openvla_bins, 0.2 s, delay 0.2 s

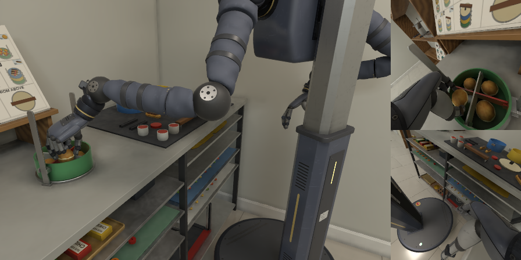R 456 -25 1213, 15 99 3, -97 14 19, 96, tips 15 -12 123, 21 106 124, 4 106 125, -13 107 122, -28 104 102. L -379 68 809, -14 85 50, 82 -18 54, 24, tips 15 -19 125, 15 -71 125, 7 -45 67, -10 -41 59, -22 -41 53. Base. Camera 1253, 0 -92 -39

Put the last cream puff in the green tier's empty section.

128 128 128 128 128 128 255 128 128 128 128 128 128 128 128 128 128 128 128 128 128 128 128 135 132 128 128 128 24 128 128 128 128 128 128 128 128 128 128 128 128 128 128 128 128 128 128
